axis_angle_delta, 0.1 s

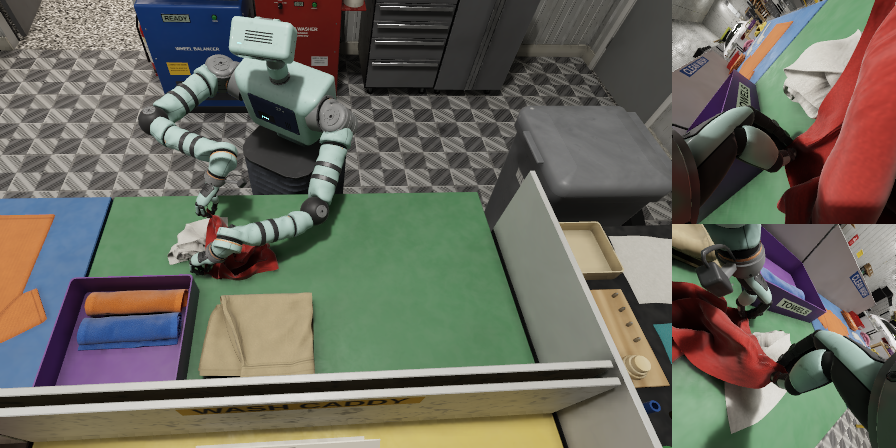R 524 10 905, -1 0 -100, 96 -29 -1, 1, tips 14 34 103, 18 46 104, 4 48 104. L 666 77 818, 2 -3 -100, -60 80 -4, 0, tips 13 -34 102, 17 -46 104, 4 -47 104. Base. Camera 1039 682 1953, -53 -24 -81, -47 88 5

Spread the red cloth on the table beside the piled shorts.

right position: -0.1 0.1 1.4; rotation: 0.03 -0.30 0.95 2.1; gripper: 0.1; thumb: 0.1 0.5 -0.2; index: 0.0 -0.5 -0.2; middle: 0.0 -0.1 0.0
left position: -0.1 0.2 1.8; rotation: 0.41 0.10 0.91 1.6; gripper: 0.0; thumb: 0.1 -0.4 -0.1; index: 0.0 0.4 -0.1; middle: 0.0 0.2 -0.1
